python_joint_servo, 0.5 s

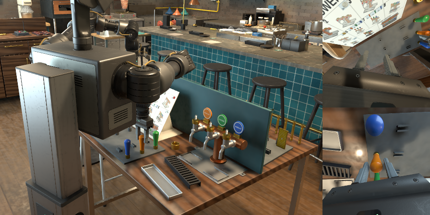R joints 91 -10 -122 94 -57 -1 20, 417 31 91, 0 0 -100, 11 99 0, 43. L joints 113 23 -121 78 -74 25 -97, 610 261 312, 0 0 -100, -86 -51 0, 44. Torso joints 807. Base. Camera -696 -880 817, 76 54 -36, 59 -81 2
right.servo_j([1.589, -0.182, -2.135, 1.641, -1.002, -0.019, 0.348])
right.gripper.move(0.043)
left.servo_j([1.972, 0.405, -2.107, 1.367, -1.284, 0.433, -1.687])
left.gripper.move(0.044)
torso.move(0.807)
base.move(0.000, 0.000, 0.000)

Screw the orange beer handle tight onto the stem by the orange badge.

right.servo_j([1.589, -0.182, -2.136, 1.641, -1.002, -0.018, 0.348])
right.gripper.move(0.022)
left.servo_j([1.971, 0.405, -2.107, 1.366, -1.284, 0.433, -1.687])
